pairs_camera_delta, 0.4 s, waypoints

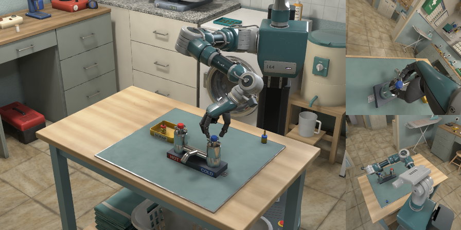R 150 66 1657, -9 88 46, -99 -3 -15, 34, tips 15 23 124, 24 71 125, 6 71 125, -10 40 66, -21 39 60. Base. Camera 1001, -1 -88 -47

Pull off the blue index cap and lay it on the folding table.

position x=-1 y=+14 z=+9 rotation rx=+0.0 ry=+0.0 rz=+0.1 grip=-17 thumb thumb_x=+1 thumb_y=+14 thumb_z=-3 index index_x=-1 index_y=-8 index_z=-2 middle middle_x=+0 middle_y=-7 middle_z=-2 ring ring_x=+0 ring_y=+0 ring_z=-2 little little_x=+0 little_y=+0 little_z=-2 | base forward=+0 left=+0 turn_left=-0.1
